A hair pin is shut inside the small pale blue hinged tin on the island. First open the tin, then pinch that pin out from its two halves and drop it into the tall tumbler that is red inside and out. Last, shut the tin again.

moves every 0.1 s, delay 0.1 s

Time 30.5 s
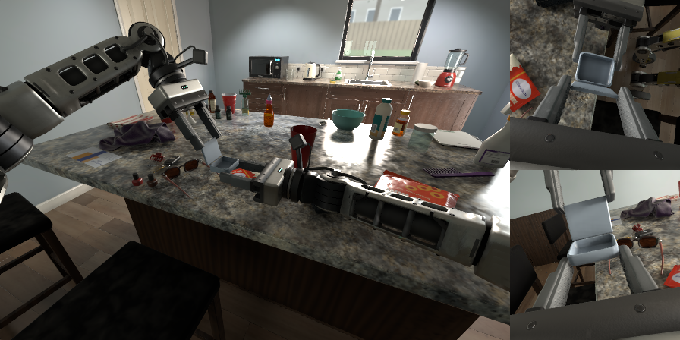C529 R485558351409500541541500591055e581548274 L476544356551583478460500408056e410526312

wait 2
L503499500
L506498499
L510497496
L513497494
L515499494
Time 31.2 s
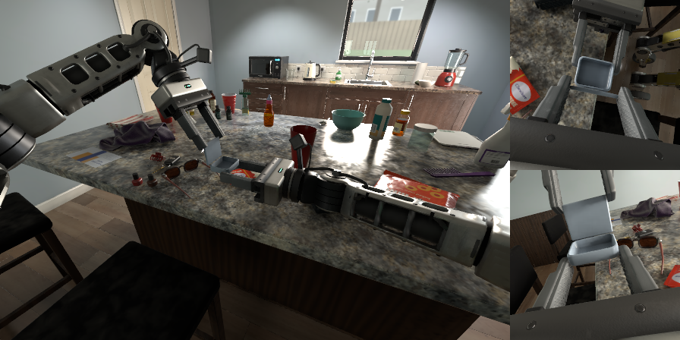C529 R486558351409500540540500591055e582548274 L479544354551583478460500408057e411525313

L517501493
L517504493
L516507493
L514511494
L512513495
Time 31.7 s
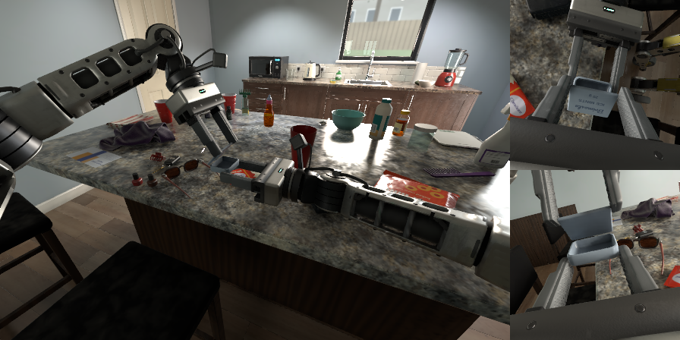C529 R486558351408500540540500592055e582549274 L487547351551583478460500408057e412527314

L509514496
L507514497
L504515498
L502514499
L501513499
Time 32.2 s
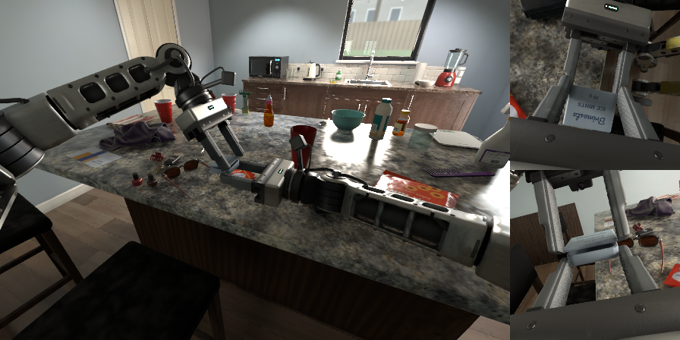C529 R486559351408501540540500592055e582548274 L489554350552583478460501408056e411529313

L502513499
L501513499
L501513499
hold
hold
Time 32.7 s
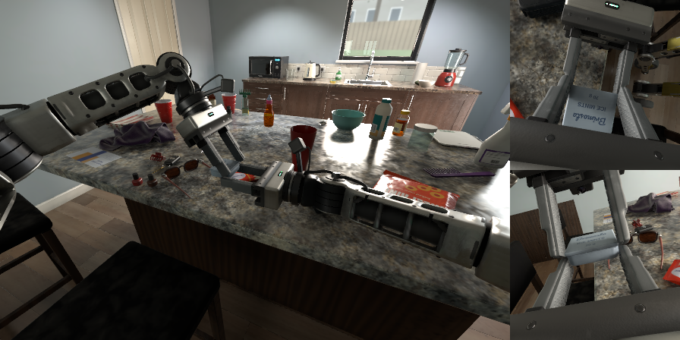C529 R486561351408502540540500592055e582548274 L489556349552582478460501408056e411531313

L501505499
L501500499
L501496499
L501494499e501495500
L502495499e501495500
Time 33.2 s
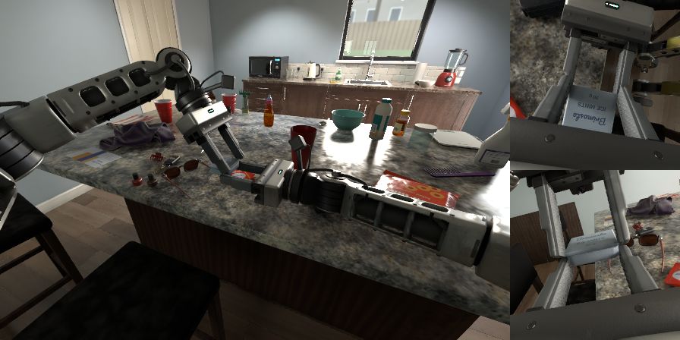C529 R486558351408501540540500592055e582548274 L489554349551583479460501408056e411529313

L502498499
hold
hold
R499500500500500500522
hold
hold
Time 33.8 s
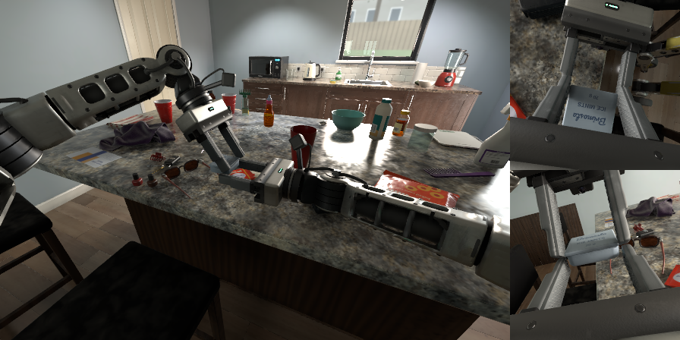C529 R485558351408500540540500592077e581548274 L489553349551583478460501408056e411529313

hold
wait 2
R510500496 L499490502
R520500491 L496481506500497500500
R527500489 L488487518500488500500
R527500488 L477500533500480500500
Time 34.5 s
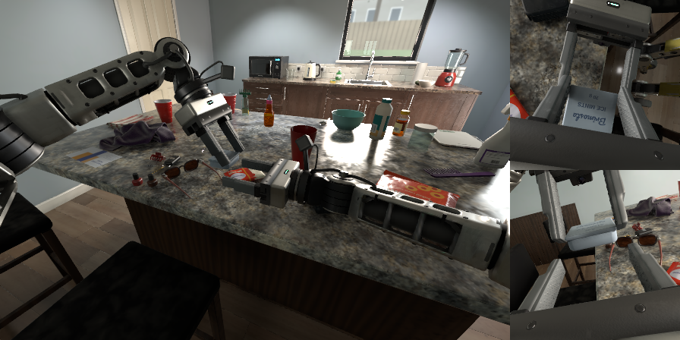C529 R491558348408500540540500592077e588548270 L488548351552583480464501407056e411527313

R524501490 L471506541500475500500
R520500491e516495491 L470508543500474500500
R512500494 L470508544500473500500
L469508544500473500500e496498497
L468508544500474501500
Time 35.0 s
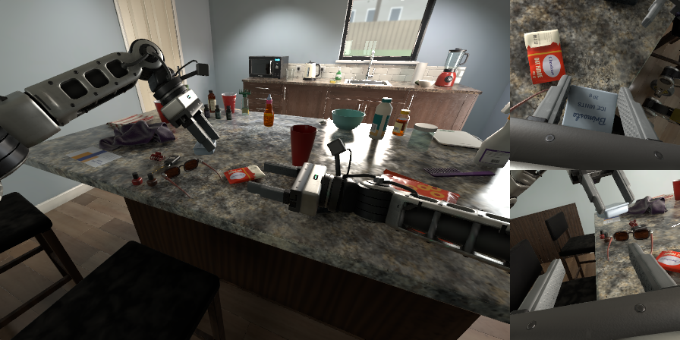C529 R501558344408500540540500592077e596546266 L472551374556583506512500401056e408528311

L468508543501474500500
L468509543501473500500
L467509543500473500500
L469509541500474501500
L471510539500474501500
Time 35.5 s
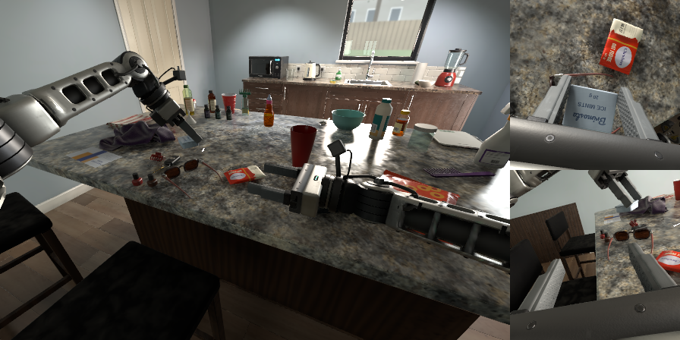C529 R501558344408500540540500592077e596547266 L454557398546583532559499419056e412528313

L474515535501477500500
L476522531501480500500
L479531527500483501500
L484537522500486500500
L490536514501490500500
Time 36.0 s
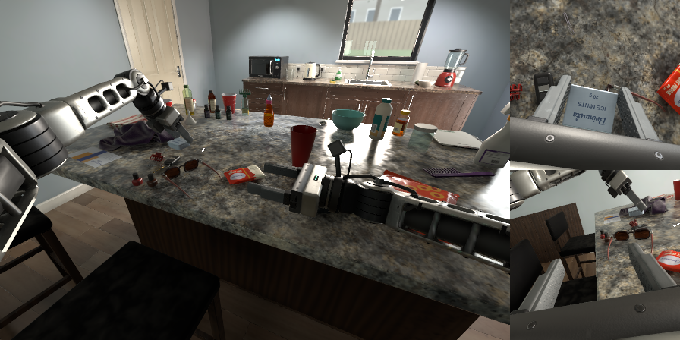C529 R501558344408500540540500592077e596547266 L440569416529583547585500448056e421532319

L495531507500494500500
L498526503
L501523501
L501518500
L500513499
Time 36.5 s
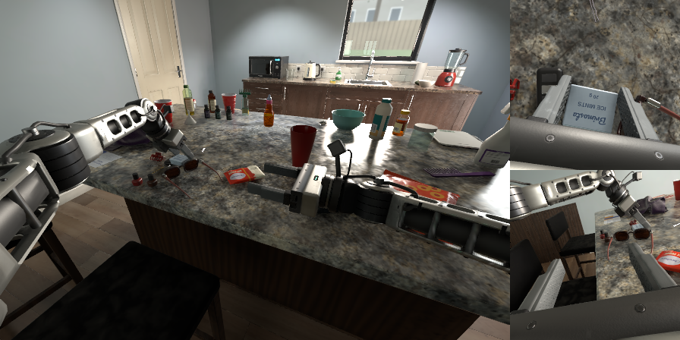C529 R501558344408500540540500592077e596547266 L438584419526583549589500455056e422538319

L500507499
L500503500500500500510
L500503500500500500506
hold
hold
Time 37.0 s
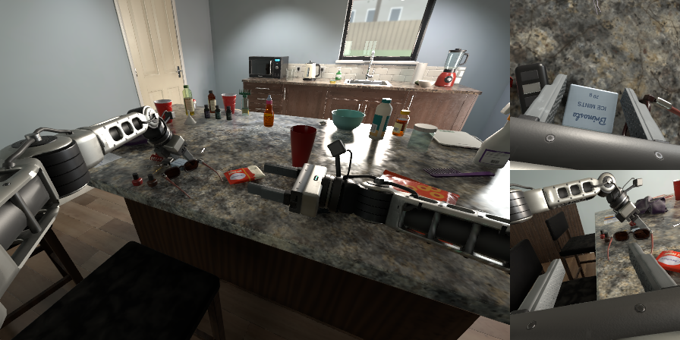C529 R501558344408500540540500592077e596547266 L438587419525583550589500454062e422539319

hold
hold
L500491500
L500481499
L499473497
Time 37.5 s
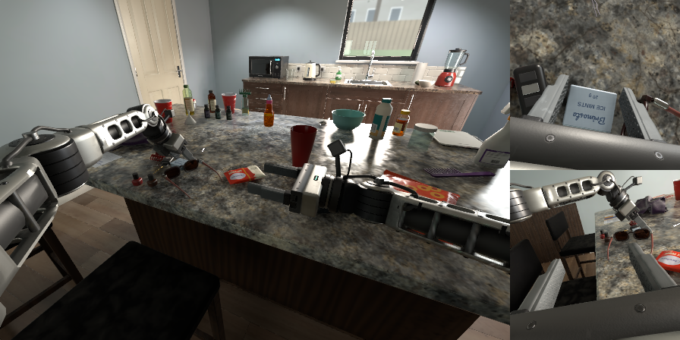C529 R501558344408500540540500592077e596547266 L438583419526583550589500455062e421537319

L497470495
L495468491
L495468488
L495474490
L497483493
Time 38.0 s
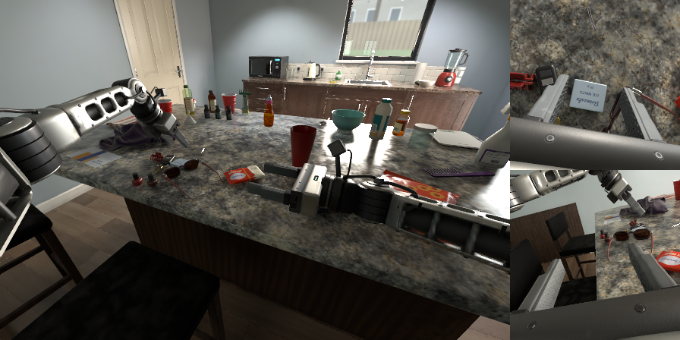C529 R501558344408500540540500592077e596547266 L436566414525583550589500455062e414531315

L498492497
L499497499
hold
hold
hold
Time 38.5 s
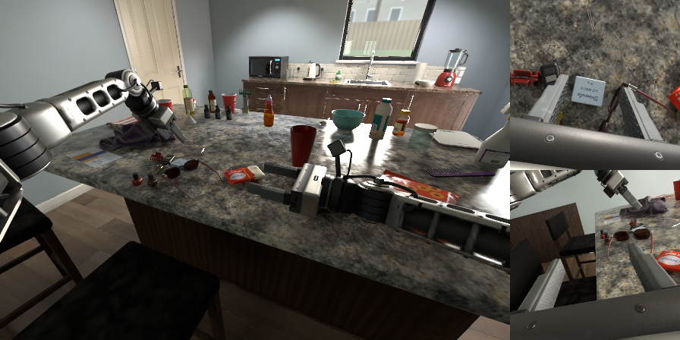C529 R501558344408500540540500592077e596547266 L435564413525583550589500455062e413530315

hold
hold
hold
hold
hold
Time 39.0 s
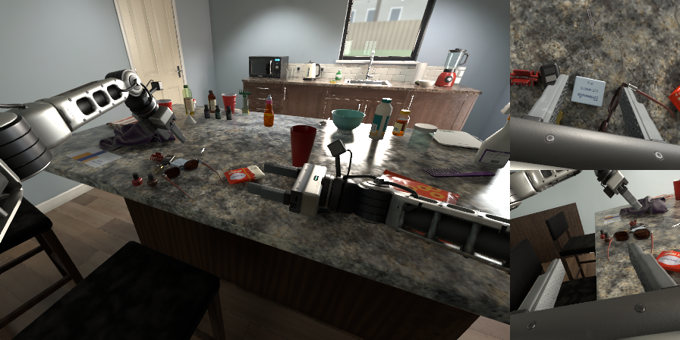C529 R501558344408500540540500592077e596547266 L435564413526583550589500455062e413530315

done
